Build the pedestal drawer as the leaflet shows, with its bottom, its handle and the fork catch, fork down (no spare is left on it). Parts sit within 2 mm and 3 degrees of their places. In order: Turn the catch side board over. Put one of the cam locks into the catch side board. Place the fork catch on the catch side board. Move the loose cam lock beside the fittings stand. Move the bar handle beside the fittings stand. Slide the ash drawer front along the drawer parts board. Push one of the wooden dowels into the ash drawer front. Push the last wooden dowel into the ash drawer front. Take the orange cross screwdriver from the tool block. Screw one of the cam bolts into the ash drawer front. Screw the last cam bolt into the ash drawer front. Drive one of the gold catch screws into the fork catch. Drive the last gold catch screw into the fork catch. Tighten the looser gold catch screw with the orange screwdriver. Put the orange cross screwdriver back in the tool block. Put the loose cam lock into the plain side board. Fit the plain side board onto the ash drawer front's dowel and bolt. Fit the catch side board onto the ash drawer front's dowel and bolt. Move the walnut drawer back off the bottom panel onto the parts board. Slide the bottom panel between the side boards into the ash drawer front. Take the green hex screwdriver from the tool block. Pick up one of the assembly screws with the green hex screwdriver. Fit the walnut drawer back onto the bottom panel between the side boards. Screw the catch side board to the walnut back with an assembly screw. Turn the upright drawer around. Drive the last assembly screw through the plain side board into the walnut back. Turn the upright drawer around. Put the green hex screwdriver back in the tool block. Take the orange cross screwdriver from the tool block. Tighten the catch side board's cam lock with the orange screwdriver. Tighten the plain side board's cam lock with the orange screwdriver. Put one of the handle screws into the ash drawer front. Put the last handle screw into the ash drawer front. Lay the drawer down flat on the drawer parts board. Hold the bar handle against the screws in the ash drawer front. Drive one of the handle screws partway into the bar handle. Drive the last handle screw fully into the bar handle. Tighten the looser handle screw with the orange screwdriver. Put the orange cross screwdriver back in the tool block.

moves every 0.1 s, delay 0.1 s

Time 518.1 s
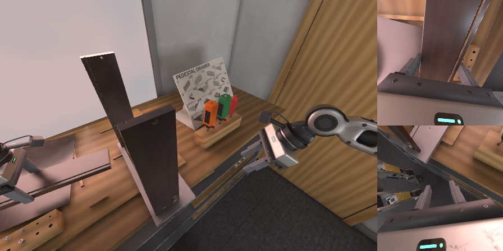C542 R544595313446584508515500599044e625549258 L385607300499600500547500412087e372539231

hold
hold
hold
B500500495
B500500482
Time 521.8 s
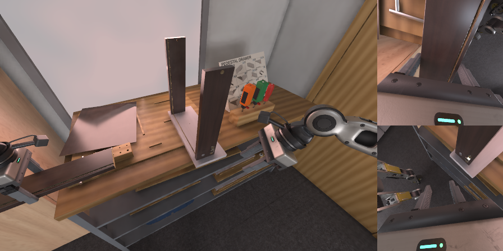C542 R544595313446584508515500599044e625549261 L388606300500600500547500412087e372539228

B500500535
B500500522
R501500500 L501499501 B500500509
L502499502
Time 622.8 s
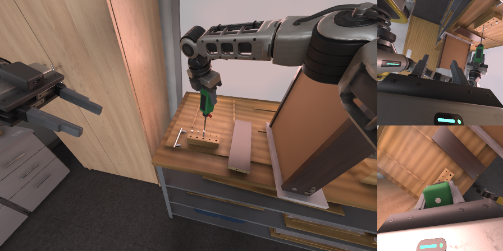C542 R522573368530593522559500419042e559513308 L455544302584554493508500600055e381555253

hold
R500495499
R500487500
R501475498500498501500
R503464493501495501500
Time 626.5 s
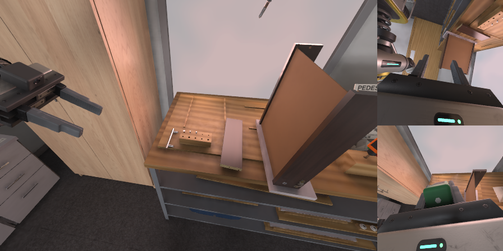C542 R547469329491549587600500510042e607486267 L455544302584554493508500600055e381555253

B500500435
B500500429
R501500499 L501500500 B500500426
B500500424
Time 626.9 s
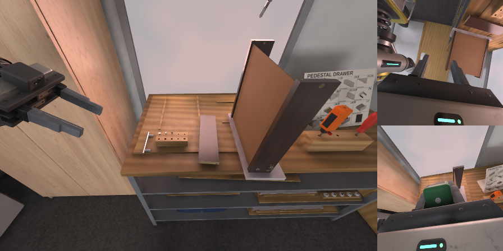C542 R547468329491549587600500510042e608486264 L455544302584554493508500600055e383555257

B500500424
B500500425
B500500429
B500500435
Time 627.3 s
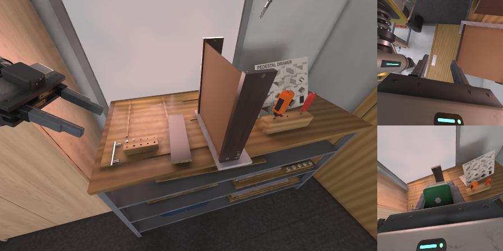C542 R547469329491549587600500510042e607486267 L456544302584554493508500600055e381555253

B500500442
R499499500 B500500450
B500500460
R499499500 L499500500 B500500471
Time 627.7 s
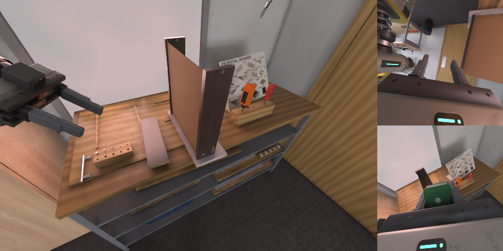C542 R547469329491549587600500510042e607486266 L456544302584554493508500600055e382555255

R498499500 B500500482
L498500499 B502500493
B511500500
B526500501
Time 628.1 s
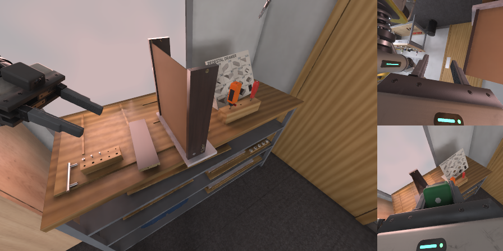C542 R547468329491549587600500510042e606486269 L455544302584554493508500600055e381555254

B539500500
L500501504 B544500500
B539500500
B526500500
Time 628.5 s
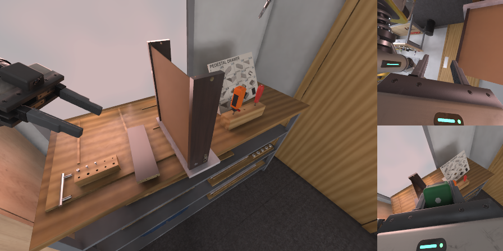C542 R547469329491549587600500510042e607486267 L455544302584554493508500600055e381555252

hold
hold
hold
hold
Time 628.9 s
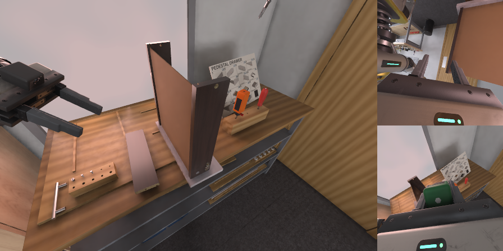C542 R547469329491549587600500510042e607486267 L455544302584554493508500600055e381555253

hold
hold
hold
hold
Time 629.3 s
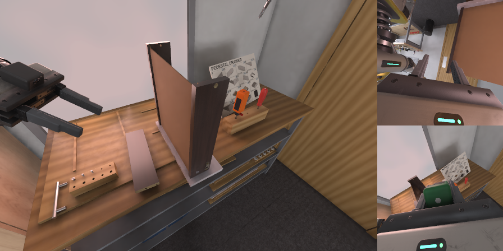C542 R547469329491549587600500510042e607486267 L455544302584554493508500600055e381555253

hold
L503502503501502502540
L506505506503504504540
L510509511505507506535
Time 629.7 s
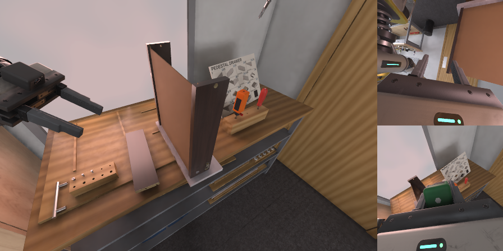C542 R547469329491549587600500510042e607486267 L456544303583555492509499600070e382555254

L514511516506510508500
L516513519507511510500
L517514519507511511500
L517514519507512510500
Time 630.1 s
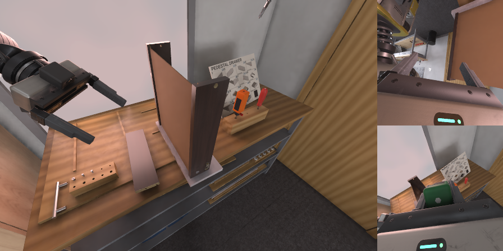C542 R547469329491549587600500510042e607486267 L461549309575565487523493597105e389555266

L517514520508512510500
L516514520508512511500e519485524
L514514520508512511500e517482521
L507515519508511510500e513483516
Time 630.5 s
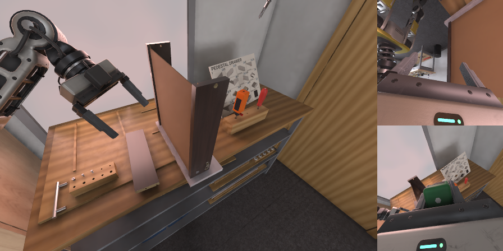C542 R547469329491549587600500510042e607486267 L469555318560578482543488590105e399551279

L500518518508511510500e509484511
L491520517508512510500e503483506
L484521517508512510500e501485504
L481522517508511511500
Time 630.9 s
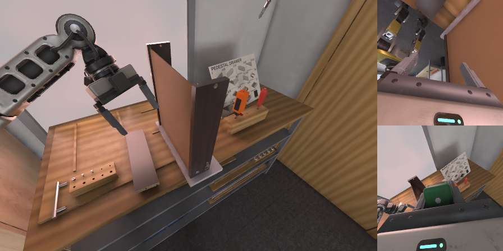C542 R547469329491549587600500510042e607486267 L469563326544588482561486578105e403544284

L481522517508512511500
L482522517508512511500
L481522517507512510500
L481522518507512510500
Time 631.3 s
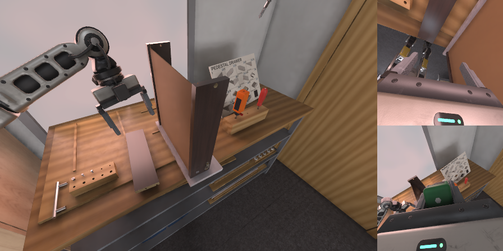C542 R547468329491549587600500510042e607486267 L461573334525596487576489564105e405541286

L482521518508512511500
L483520517508512511500
L484519516507510509500
L488514512506508507500
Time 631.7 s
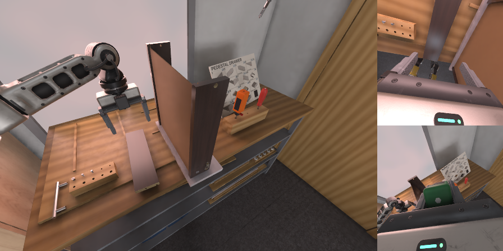C542 R547468329491549587600500510042e607486267 L452583342506600495589497546105e407541287

L492509508504505505500
L496504504
hold
L500500499500501500500
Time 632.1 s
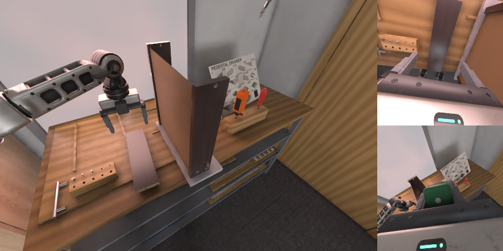C542 R547468329491549587600500510042e607486267 L449587345500600500591500541105e407542287

hold
L500500500500500500500
L500501500
L500508500
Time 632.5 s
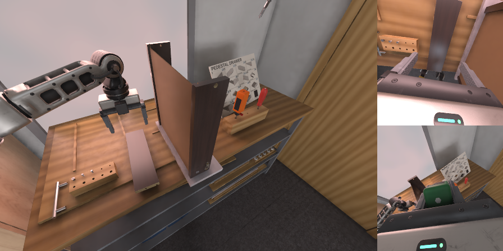C542 R547468329491549587600500510042e607486267 L449587345500600500592500540105e407542287

L500518500
L499532500
L499543500
L500550500500499500500
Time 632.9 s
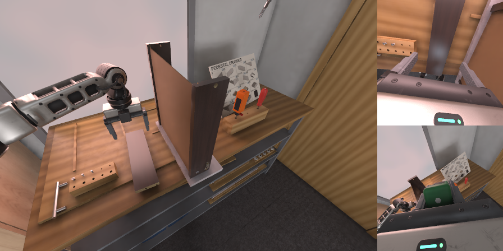C542 R547468329491549587600500510042e607486267 L449600345500600500592500540105e408547286

L500552500
L500549500
L500543499
L500533500
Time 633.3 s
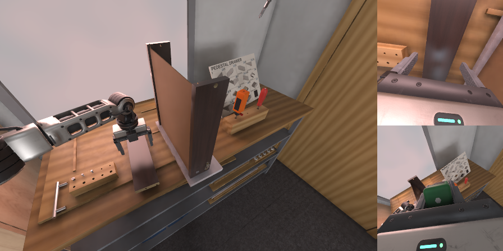C542 R547468329491549587600500510042e607486267 L449622345500600500591500541105e411556285

L500524500
L499514500
L500507500
L500503500
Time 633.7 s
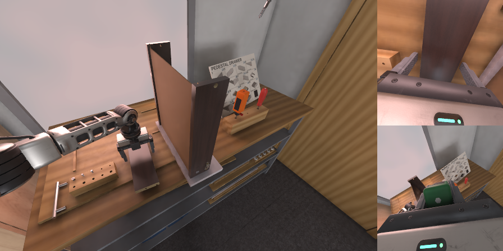C542 R547468329491549587600500510042e607486267 L449629345500600500591500541105e412559285

hold
hold
L500500500500500500461
hold
hold
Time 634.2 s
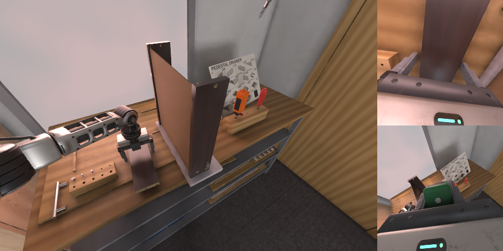C542 R547468329491549587600500510042e607486267 L449629345500600500591500541088e413560285

hold
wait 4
L500499499
hold
hold
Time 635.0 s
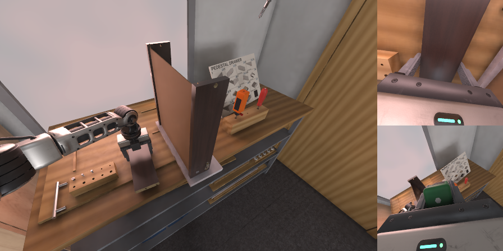C542 R547468329491549587600500510042e607486267 L449629345500600500591500541087e412560285

hold
L500491500
L500482499
L498468499
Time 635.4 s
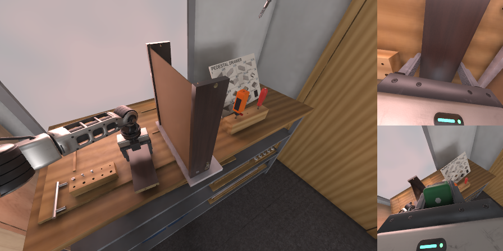C542 R547468329491549587600500510042e607486267 L449628345500600500591500541087e412559284

L493458497
L485456492
L477460486
L470463483
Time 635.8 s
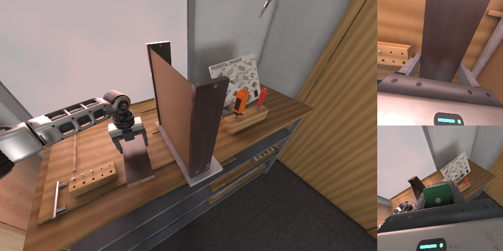C542 R547468329491549587600500510042e607486267 L445612343500600500591500541087e405552283

L468465482
L470468484500497500500
L475471488500493500500
L483477493500489500500
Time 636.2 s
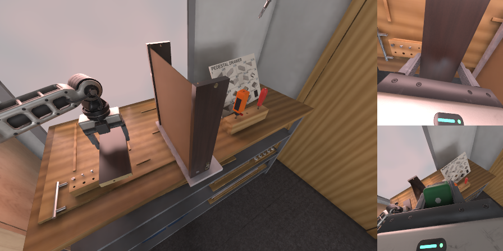C542 R547468329491549587600500510042e607486267 L431596335500600500590500544087e392544273

L489480498500485500500
L491482500500483500500
L492483500500482500500
L493483500500482500500
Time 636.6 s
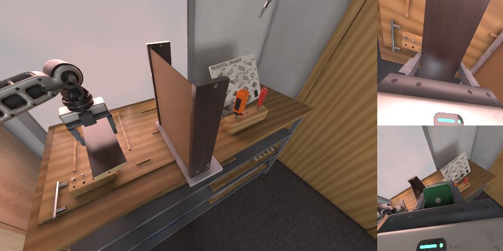C542 R547468329491549587600500510042e607486267 L426588334500600500580500561087e390542272

L494483501500483500500
L493483501500483500500
L493482501500482500500
L492483500500482500500
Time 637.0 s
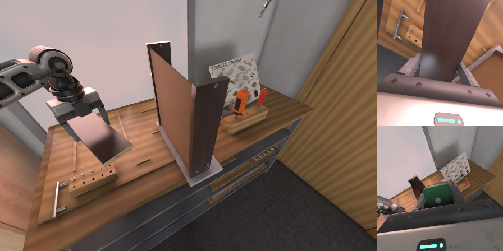C542 R547468329491549587600500510042e607486267 L423581335500600500560500580087e389539272

L493483500500483500500
L493483500500483500500
L493483501500482500500
L493482501500482500500e499487500
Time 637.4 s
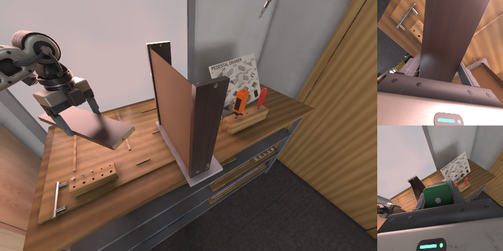C542 R547468329491549587600500510042e607486267 L420574335500600500536500593087e389537272

L493482500500482500500e497482498
L493483500500482500500e499483498
L493483500500483500500e500487500
L493483501500483500500e500488499
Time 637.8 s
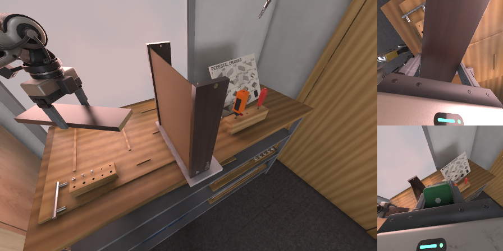C542 R547469329491549587600500510042e607486267 L417567335500600500508500600087e388530271

L493483501500482500500e500486499
L493483500500482500500e500488499
L493482500500483500500e500486497
L493483500500483500500e501486499
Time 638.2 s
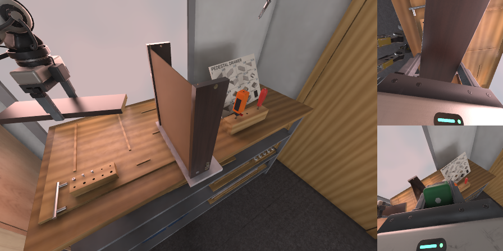C542 R547469329491549587600500510042e607486267 L414560335500600500481500598087e388526271

L493482501500482500500e502488500
L493483501500482500500e502487499
L493483500500482500500e502485498
L493482500500483500500e502484497
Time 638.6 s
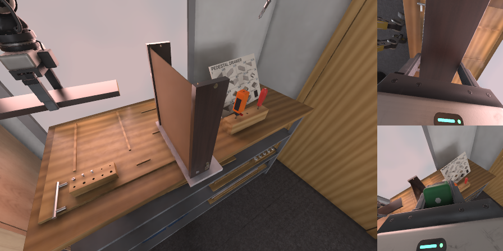C542 R547469329491549587600500510042e607486267 L410552336500600500455500589087e389519270

L493482500500483500500e503484498
L493483500500482500500e503487499
L493483500500482500500e503487498
L493483501500483501500e505486500
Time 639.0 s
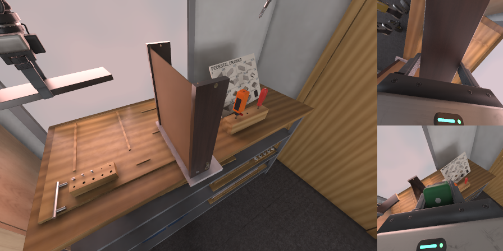C542 R547468329491549587600500510042e607486267 L407545336500600500432500573087e390513270

L493482501500483500500e505488499
L493482501501482500500e505487499
L493483500501482500500e504487498
L493483500500482501500e506487500
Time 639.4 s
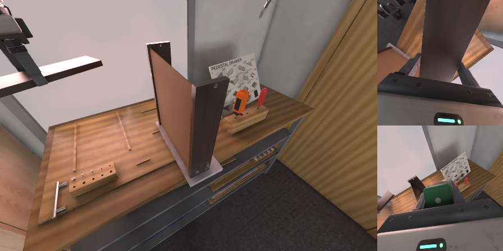C542 R547469329491549587600500510042e607486267 L404537336500600500415500552087e392507269

L493483500500482501500e507486500
L493483501501483501500e507486499
L493482501501483501500e508488500
L493482500501482500500
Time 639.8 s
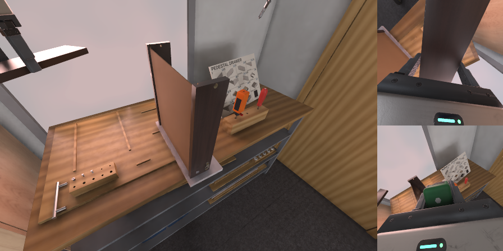C542 R547469329491549587600500510042e607486267 L400530337499600501403499523087e396500269

L493483500501482501500
L492483500501483501500
L492483500501483501500
L493483501501483501500
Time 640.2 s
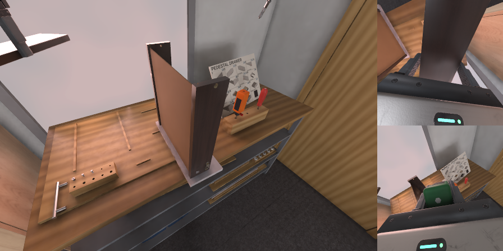C542 R547469329491549587600500510042e607486267 L397523337498600502400498499087e398498270

L494484501500484501500
L496488500500488500500
L497492500501492500500
L498496499
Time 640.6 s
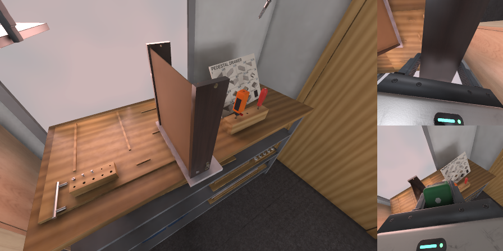C542 R547469329491549587600500510042e607486267 L395517337497600502403497476087e403495272

L499498499500499500500
hold
hold
B499500500
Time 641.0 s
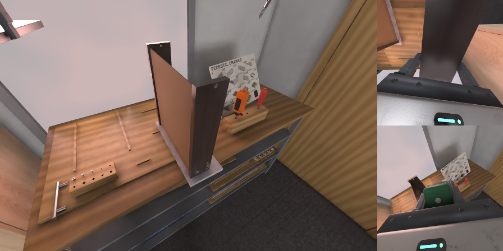C542 R547469329491549587600500510042e607486267 L394516337497600502404497472087e403494273

B490500500
L501499499 B475500500
B462500500
B456500501
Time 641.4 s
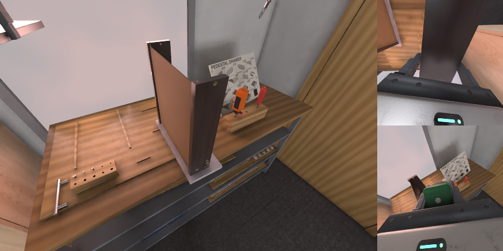C542 R547469329492549586600500510042e607486264 L394517337497600501404497473087e403494269

B460500501
B474500500
B491500498
B501500492
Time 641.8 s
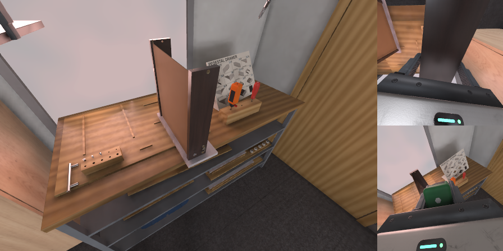C541 R547468329491549587600500510042e607486268 L394516337497600502404497473087e403494274

B503500480
L501499500 B501500467
R502498496 B500500456
L502498499 B499500446
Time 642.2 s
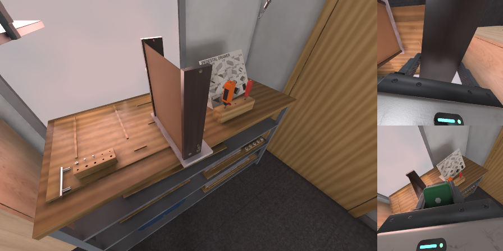C542 R547469329492549587600500510042e607486267 L394516337497600502404498473087e403494272

R501500500 L501499501 B499500438
B500500432
B500500427
R501499499 L501499500 B500500425
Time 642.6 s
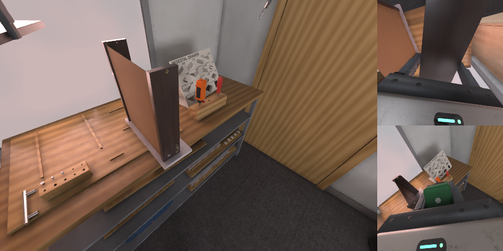C542 R547469329491549587600500510042e607486267 L395516338497600502404497473087e404494273

B500500425
B500500428
B500500432
B500500438
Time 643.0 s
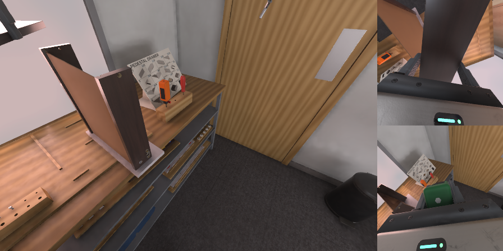C542 R547469329491549587600500510042e608486264 L395516338497600502404497473087e405494276

B500500447
B500500457
L499499498 B500500468
B500500480
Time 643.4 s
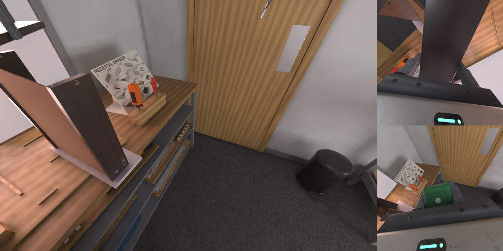C542 R547469329491549587600500510042e607486267 L395516338497600502404497473087e404494273

R498499499 B500500492
R498499500 L498499499
hold
hold
